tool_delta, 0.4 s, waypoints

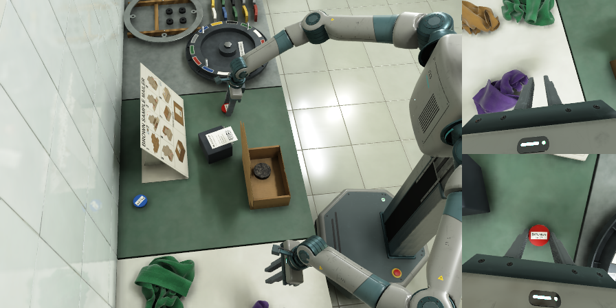R -20 1562 1230, -21 98 -3, -13 0 99, 54. L 123 1433 426, -41 91 0, -1 0 100, 26. Base. Camera 2399, 0 85 53, 100 0 0

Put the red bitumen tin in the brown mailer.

R509501457500500500490 L500500500 B500500500
